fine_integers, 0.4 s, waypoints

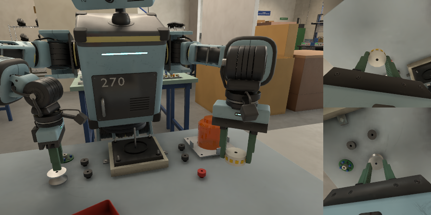R 397 -239 65, -1 1 -100, 100 -1 -1, 32. L 620 185 142, 0 0 -100, -65 -76 0, 45. Base. Camera 997 -97 404, -91 26 -31, 28 96 -1
39688,-23852,6473,-22255,-22033,25,3172,62029,18527,14235,29472,-10809,-63,4549,0,0,0

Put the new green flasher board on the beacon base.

39150,-23859,6709,-22284,-22069,-52,3172,61453,18497,14631,29495,-10820,51,3554,-8965,-275,-1
